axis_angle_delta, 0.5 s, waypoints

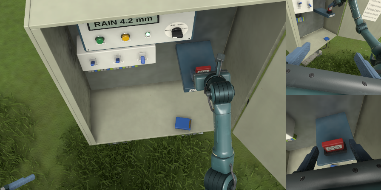R 664 -423 380, 77 -1 -64, 0 -100 1, 76. L 295 131 412, 46 -83 -31, -88 -48 -3, 110. Camera 77 -179 1343, 48 -2 -88, -11 -99 -4

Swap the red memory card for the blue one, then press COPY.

right position: 2.5 -0.1 -2.1; rotation: -0.43 -0.75 0.50 0.2
